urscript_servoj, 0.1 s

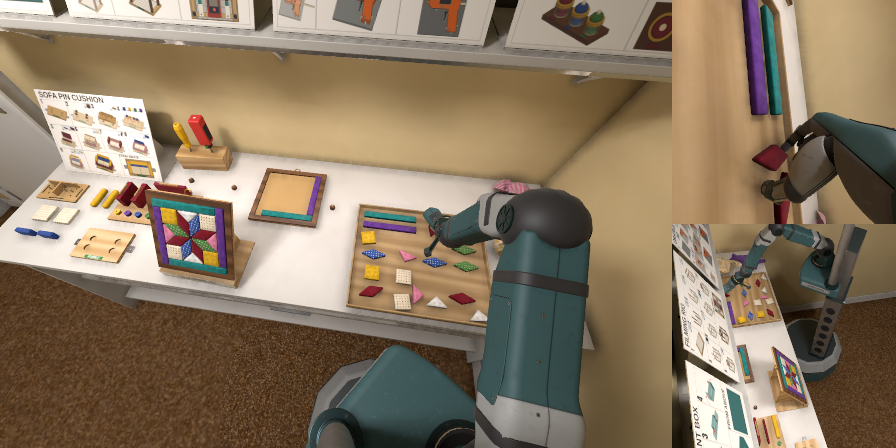R joints -33 57 100 -24 -44, 586 331 20, 47 -19 -86, 38 92 0, 33, tips 15 14 124, 15 80 125, 6 43 73. Torso joints 684. Base. Head 46 58. Camera -12 223 821, 37 38 -85, 72 -69 0
servoj([-0.5819, 0.9972, 1.7525, -0.4250, -0.7760])
rq_move(168)
set_thumb([0.015, 0.014, 0.124])
set_index([0.015, 0.080, 0.125])
set_middle([0.006, 0.043, 0.073])
set_torso([0.684])
set_base([0.000, 0.000, 0.0000])
set_head([0.8035, 1.0114])

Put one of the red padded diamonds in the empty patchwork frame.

servoj([-0.5936, 0.9946, 1.7710, -0.4529, -0.7990])
rq_move(178)
set_thumb([0.015, 0.016, 0.125])
set_index([0.015, 0.078, 0.125])
set_base([0.000, 0.000, 0.0002])
